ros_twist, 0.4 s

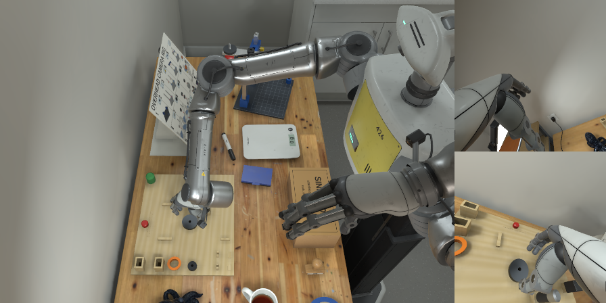R 610 -61 67, 0 0 -100, 79 -61 0, 63, tips 12 11 134, 26 90 136, 7 90 135, -11 43 71. L 384 289 658, 49 3 -87, -87 -1 -49, 104, tips 9 10 133, 25 -112 135, 6 -113 135, -11 -113 131. Base. Camera 571 541 1229, -9 -58 -81, -99 16 0

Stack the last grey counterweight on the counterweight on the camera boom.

right_twist: {linear: {x: 0.001, y: -0.006, z: -0.002}, angular: {x: 0.00, y: 0.00, z: 0.00}}
right_gripper: {position: 0.063}
right_thumb: {thumb_x: 0.000, thumb_y: 0.000, thumb_z: 0.000}
right_index: {index_x: 0.000, index_y: 0.000, index_z: 0.000}
right_middle: {middle_x: 0.000, middle_y: 0.000, middle_z: 0.000}
right_ring: {ring_x: 0.000, ring_y: 0.000, ring_z: 0.000}
left_twist: {linear: {x: 0.000, y: 0.000, z: 0.000}, angular: {x: 0.00, y: 0.00, z: 0.00}}
left_gripper: {position: 0.104}
left_thumb: {thumb_x: 0.000, thumb_y: 0.000, thumb_z: 0.000}
left_index: {index_x: 0.000, index_y: 0.000, index_z: 0.000}
left_middle: {middle_x: 0.000, middle_y: 0.000, middle_z: 0.000}
left_ring: {ring_x: 0.000, ring_y: 0.000, ring_z: 0.000}
cmd_vel: {linear: {x: 0.000, y: 0.000}, angular: {z: 0.000}}
